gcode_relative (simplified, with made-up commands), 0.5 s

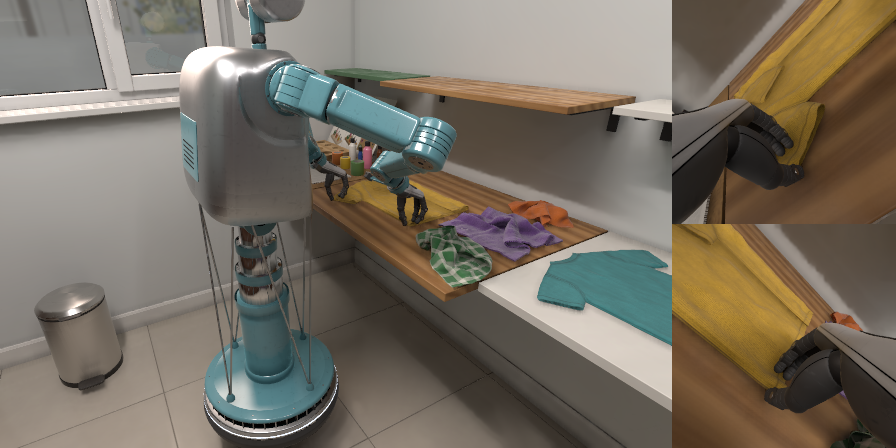R 436 -189 796, 3 0 -100, 100 0 3, 23, tips 15 28 125, 21 65 126, 4 66 125. L 352 121 795, 2 0 -100, -100 0 -2, 25, tips 15 -26 125, 21 -66 125, 4 -66 125. Base. Camera -349 -1116 1328, 45 79 -41, 87 -50 -2

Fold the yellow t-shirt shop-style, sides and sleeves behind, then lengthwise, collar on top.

T1 G91 G1 X5.8 Y-0.7 Z0.4 A0.1 B0.3 C0.0 S3.7
T1 M100 (thumb) 0.0 5.8 0.2
T1 M100 (index) -0.1 -8.4 -0.2
T1 M100 (middle) 0.0 -7.3 -0.6
T2 G91 G1 X5.7 Y0.4 Z0.9 A0.0 B0.0 C0.0 S8.1
T2 M100 (thumb) -0.5 -4.5 -0.6
T2 M100 (index) -0.1 5.5 0.0
T2 M100 (middle) 0.0 5.5 -0.1
